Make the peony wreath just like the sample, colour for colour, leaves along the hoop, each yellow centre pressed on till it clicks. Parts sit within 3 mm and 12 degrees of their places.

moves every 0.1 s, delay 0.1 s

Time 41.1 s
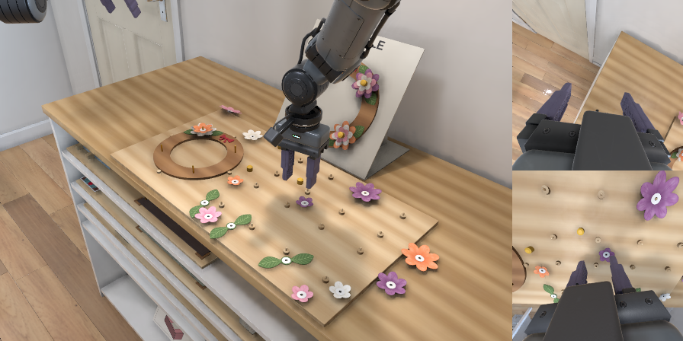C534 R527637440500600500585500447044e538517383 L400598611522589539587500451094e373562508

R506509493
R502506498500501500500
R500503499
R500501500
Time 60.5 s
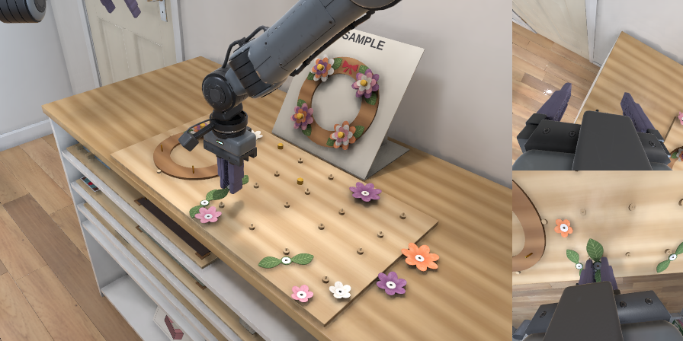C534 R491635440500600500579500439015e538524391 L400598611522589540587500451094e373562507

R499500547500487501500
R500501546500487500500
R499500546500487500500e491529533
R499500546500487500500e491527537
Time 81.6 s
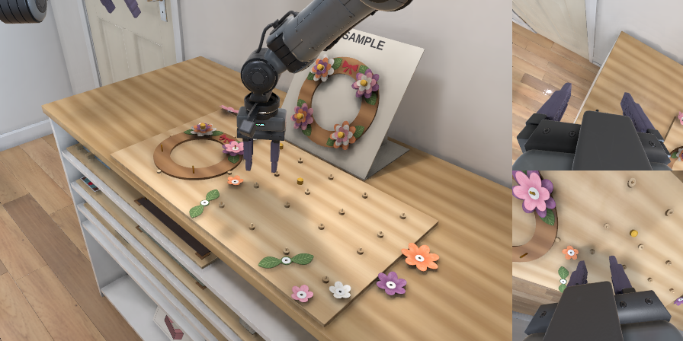C534 R508635447500600499600500491043e546519397 L400598611522589539587500451094e373562508

R521500455501492501500
R521500455500491500500
R520500455500491500500
R520500456500492500500
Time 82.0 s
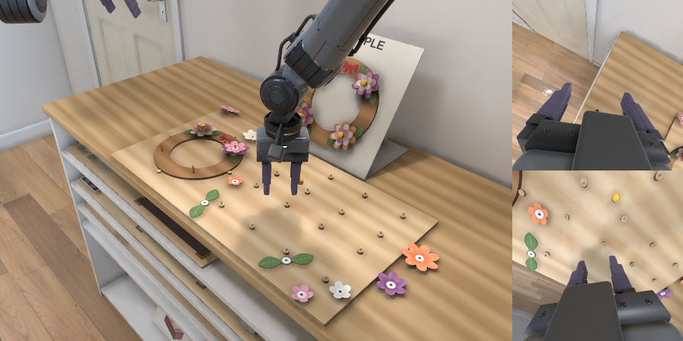C534 R517635427500600500600500504043e549504391 L400598611522589539587500451094e373562508

R521500455500492499500
R520500455500492500500
R520500456500492500500
R521500456500491500500
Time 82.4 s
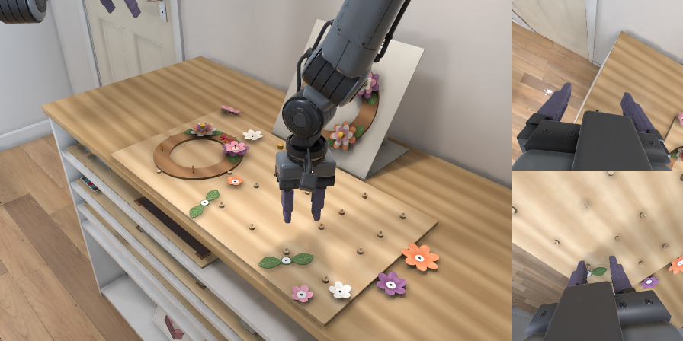C534 R526635407500600500599500517043e551495389 L400598611522589539587500451094e373562508

R520500455500491500500
R520501456500492500500
R519503459500492500500
R516505465500492500500
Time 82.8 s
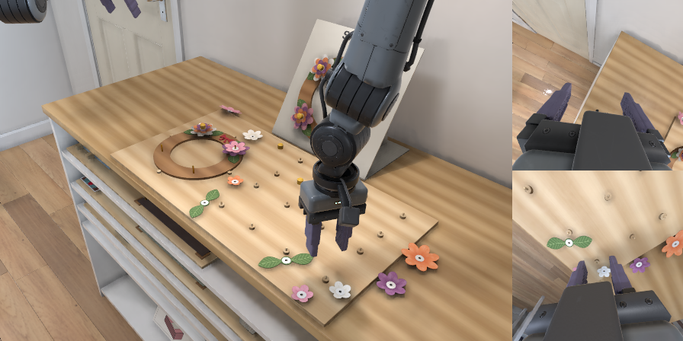C534 R535636388500600500595500530043e551492388 L400598611522589539587500451094e373562508

R511508474500493500500
R507510484500494500500
R503509492500495500500
R501506497
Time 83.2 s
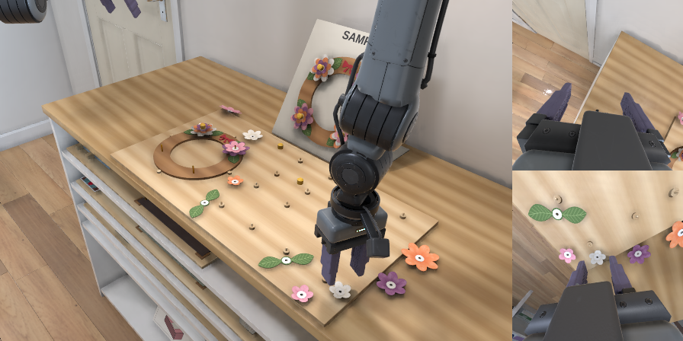C534 R539640380499600500592501539043e549495387 L400598611522589539587500451094e373562508

R501503499500499499500
R500501500
hold
hold
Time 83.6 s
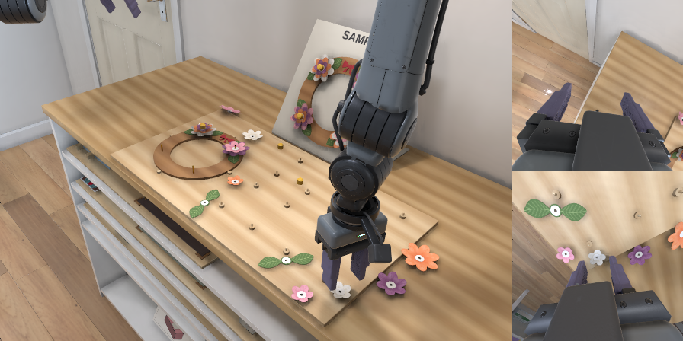C534 R539640379500600500592500540043e549496386 L400598611522589540587500451094e373562508

hold
R500507500
R499514499
R499514500
R500511500500499500500
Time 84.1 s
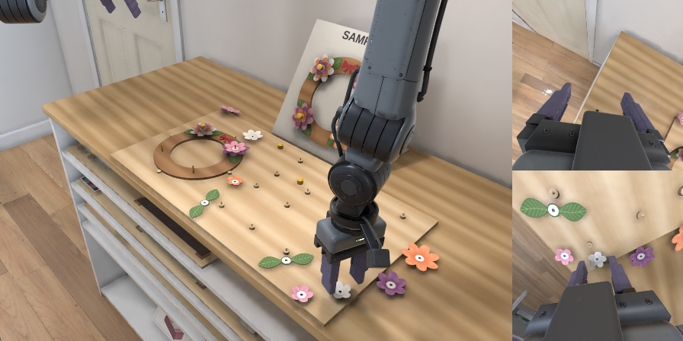C534 R538644379500600500592500540043e547500386 L400598611522589540587500451094e373562508

R500508500
R500506500
hold
hold
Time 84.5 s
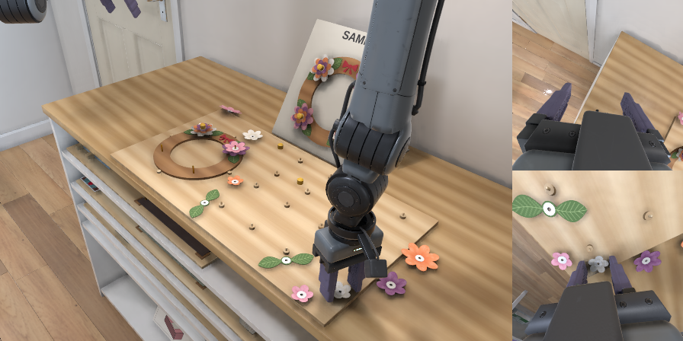C534 R538648379500600500591500541043e546503385 L400598611522589540587500451094e373562508

R500500500500500500489
R500500500
hold
hold
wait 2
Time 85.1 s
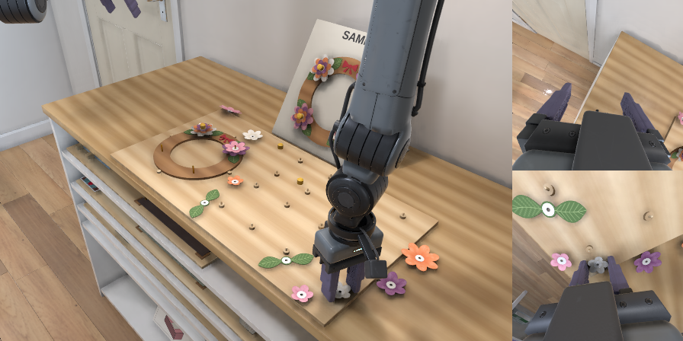C534 R538648379500600500591500541035e546503386 L400598611522589540587500451094e373562508

hold
hold
R500492500
R500484501
R498477506500501500500
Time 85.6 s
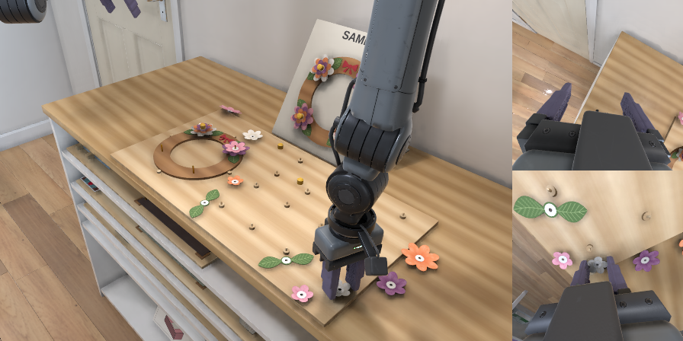C534 R539644379500600500591500541035e548499386 L400598611522589539587500451094e373562508

R493474514500503500500
R488478527500504500500
R482486539500504500500
R479493546500504500500
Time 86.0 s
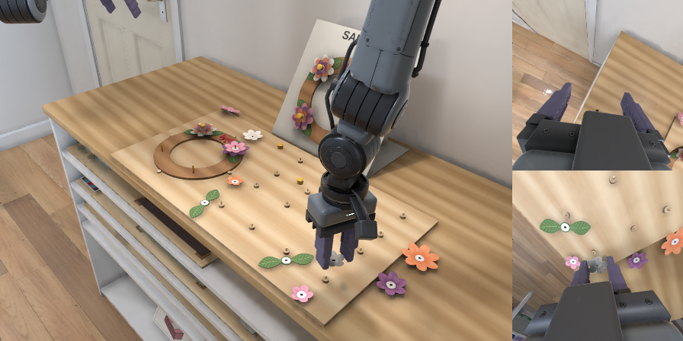C534 R533635391500600500593500536035e551491388 L400598611522589539587500451094e373562508

R479498546500504501500
R479500546500504501500
R479500547500504500500
R479500547500504500500
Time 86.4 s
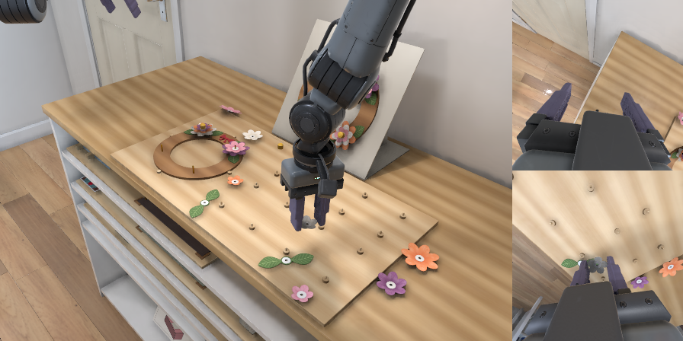C534 R524634412500600500595500530035e551495389 L400598611522589540587500451094e373562508

R479501546500504500500
R479501546500504500500e497525508
R479500546500504500500e497527512
R480500547500504500500
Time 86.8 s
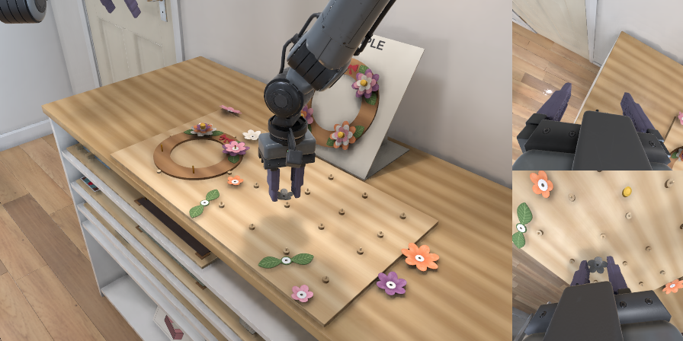C534 R515634432500600500597500524035e549506393 L400598611522589540587500451094e373562507

R479500547500504500500
R479500546500504500500
R479500546500504500500
R479500546500504500500
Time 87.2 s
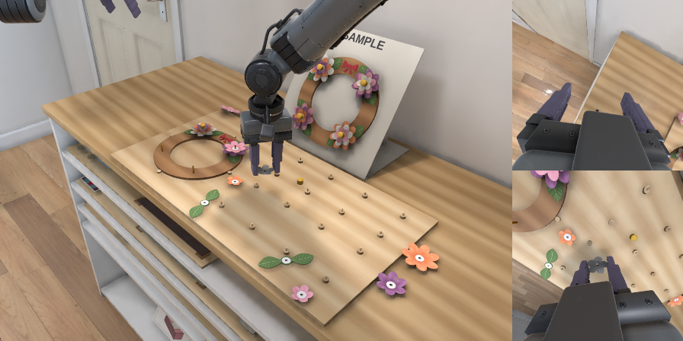C534 R505634453500600500598500518035e545522400 L400598611522589540587500451094e373562507

R479500546500504500500
R479500546500504500500
R480501546500504500500
R481503542500504500500
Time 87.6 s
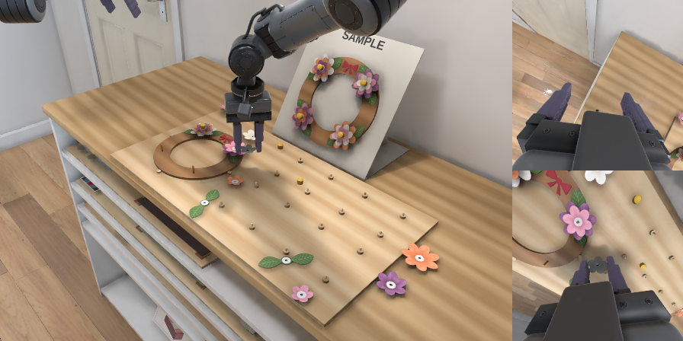C534 R496634474500600501599500512035e537538414 L400598611522589540587500451094e373562507

R484505536500504500500
R488508525500504500500
R492510516500504500500
R496510508500503500500
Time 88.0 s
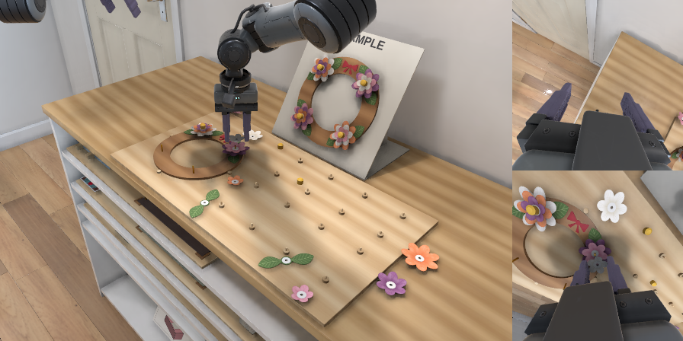C534 R491637486500600501600500506035e531546423 L400598611522589540587500451094e373562507

R499507503
R500504500
R501502500500501500500
hold
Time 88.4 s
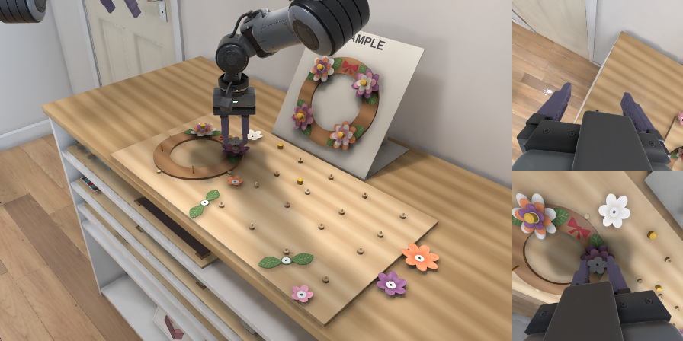C534 R490640487500600501600500504035e530547424 L400598611522589540587500451094e373562507

hold
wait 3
R500501500
R500503500500501500500
R499505500
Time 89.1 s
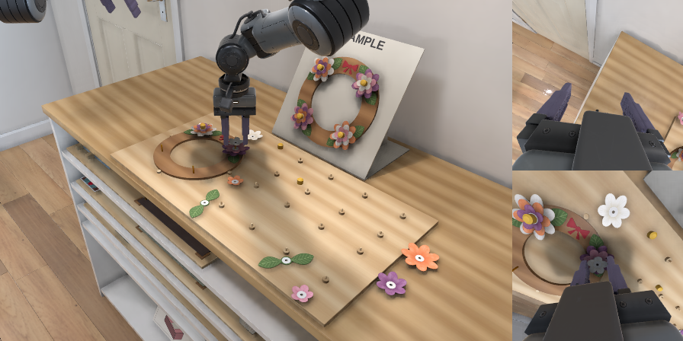C534 R491640487500600501600500503035e530547424 L400598611522589540587500451094e373562507

R499505499
R500505500
R501505500
hold
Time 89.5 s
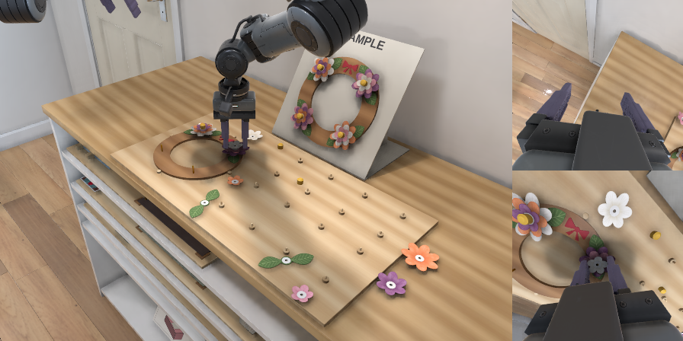C534 R490643487500600500600500503035e529547424 L400598611522589540587500451094e373562507

R500500500500500500508
R500500500
hold
hold
hold
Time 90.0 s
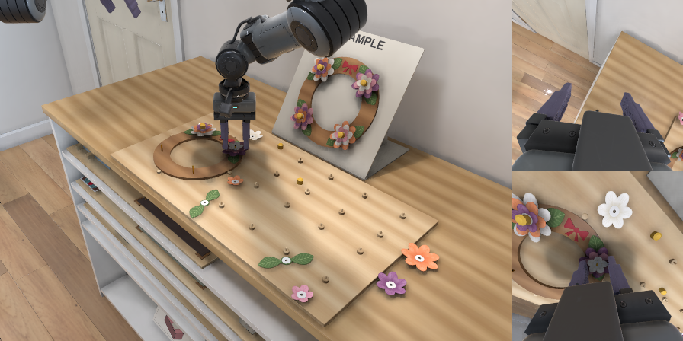C534 R491643487500600500600500503043e529547424 L400598611522589540587500451094e373562507

hold
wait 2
R500493500e504498501
R502485501500500500480
R513483504500503500500
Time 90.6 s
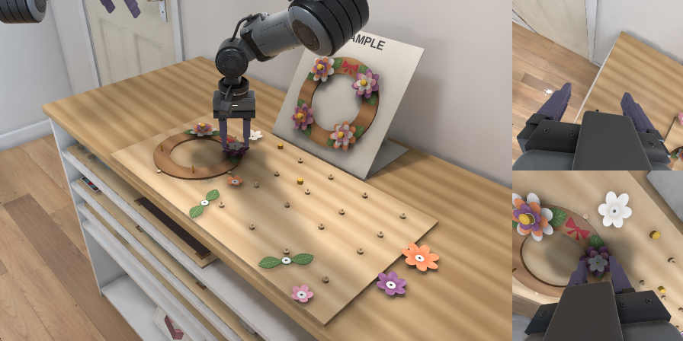C534 R491639487500600501600500503043e530546424 L400598611522589539587500451094e373562508

R524486507500506500500
R534491510500509500500
R541496512499510500500
R541501512499511500500
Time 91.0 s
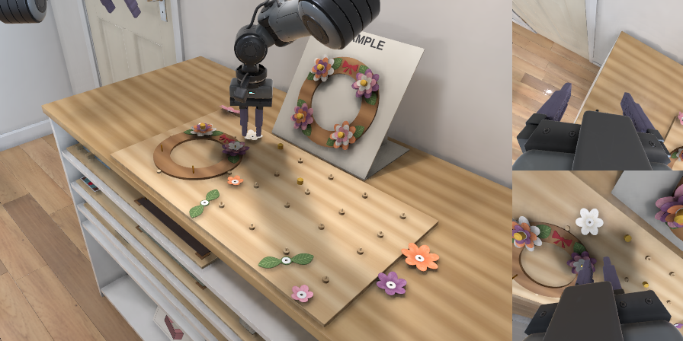C534 R505635491500600500600500490023e534543425 L400598611522589539587500451094e373562508

R536505511500511500500
R527508508500510500500
R518510506500509500500
R508509503500506500500
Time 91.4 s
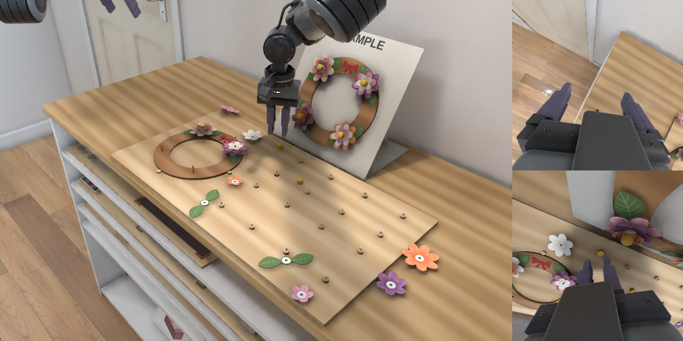C534 R518638495500600500597500475023e536542427 L400598611522589540587500451094e373562508

R502506500500503500500
R500503500
hold
hold
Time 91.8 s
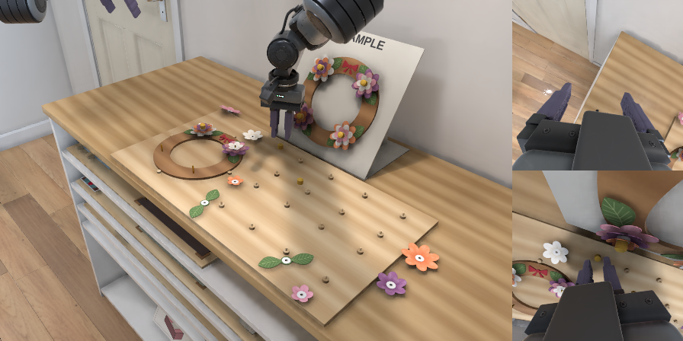C534 R518640495500600500596500472023e535543427 L400598611522589540587500451094e373562508

R500501500
hold
hold
hold
R499506499
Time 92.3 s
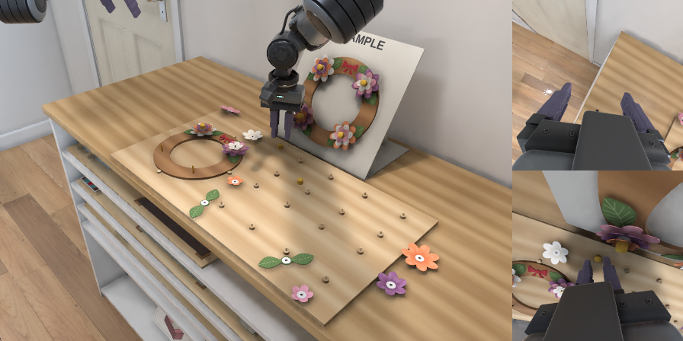C534 R518640495500600500596500472023e535543427 L400598611522589540587500451094e373562508

R499513498
R499514498
R500511500
R501508500
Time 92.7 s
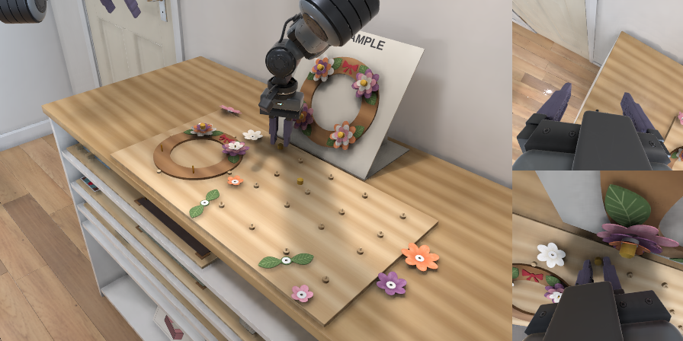C534 R518646494500600500596500472023e533544427 L400598611522589540587500451094e373562508

R500505500
hold
hold
R500500500500500500487
hold
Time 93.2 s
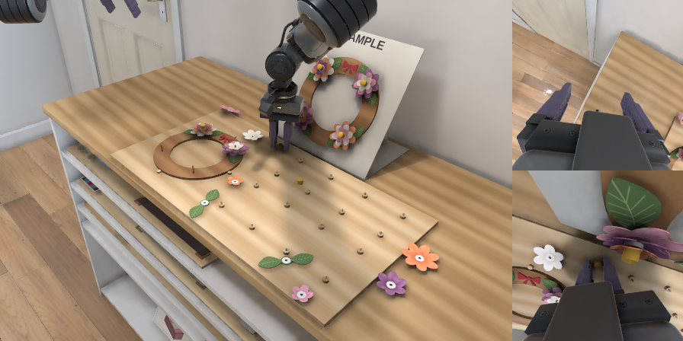C534 R518647494500600500596500472023e533544427 L400598611522589540587500451094e373562508

hold
hold
hold
hold
hold
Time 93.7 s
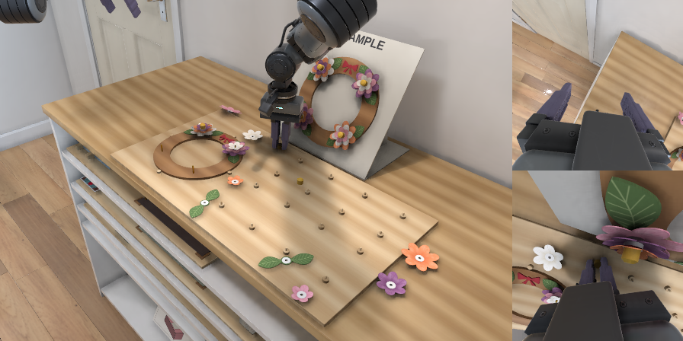C534 R518647494500600500596500472013e533544427 L400598611522589540587500451094e373562508

hold
R501493500
R500485500
R495477499
R488473497
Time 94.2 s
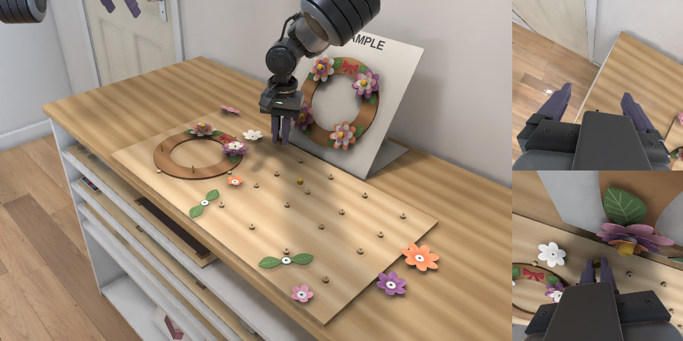C534 R517641494500600500596500472013e534543426 L400598611522589539587500451094e373562508

R479478494e502497496
R472486492
R468493491
R466498490
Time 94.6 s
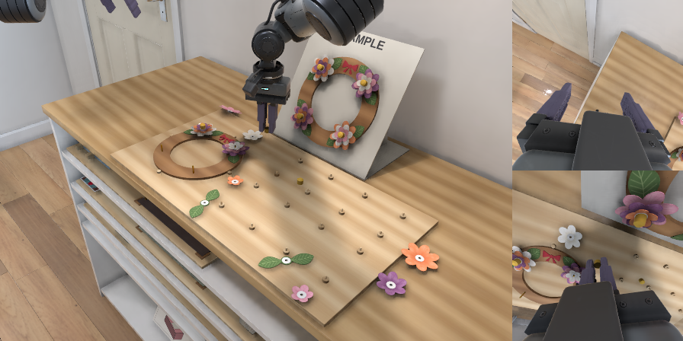C534 R506634491500600500596500472013e534543424 L400598611522589540587500451094e373562507

R467502490
R468505491
R475508493
R482510495
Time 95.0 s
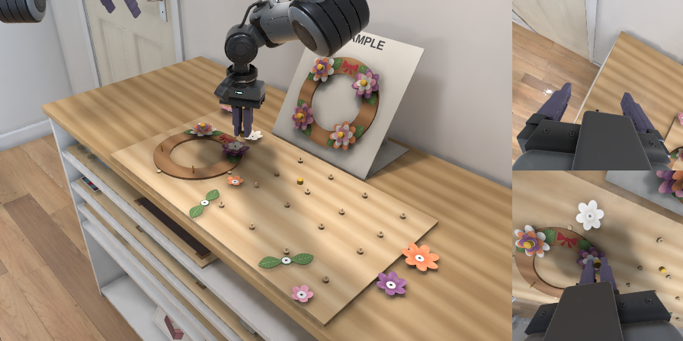C534 R492636487500600500596500472013e528547423 L400598611522589539587500451094e373562507

R492510498
R498508500
R500504500
hold
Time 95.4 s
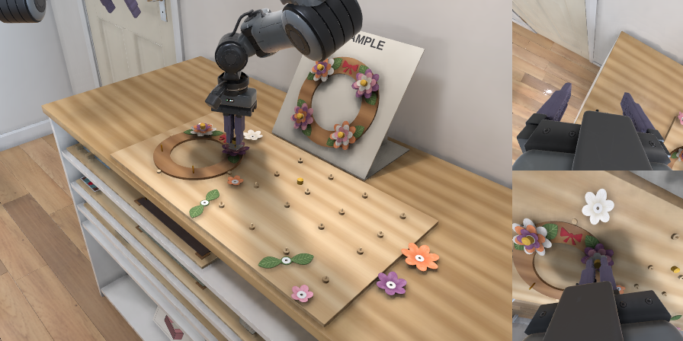C534 R490639487500600500596500472013e527548423 L400598611522589540587500451094e373562507

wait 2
R500501500500500500490
R500503499
R500504499
R500505499
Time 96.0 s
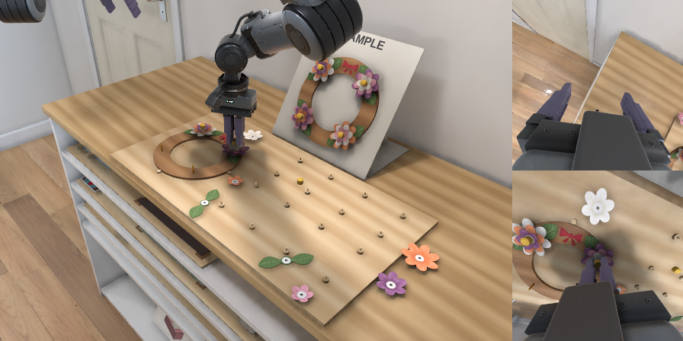C534 R490640486500600500596500472013e527548422 L400598611522589540587500451094e373562507

R500506500
R500506500
R500504500
R500504500
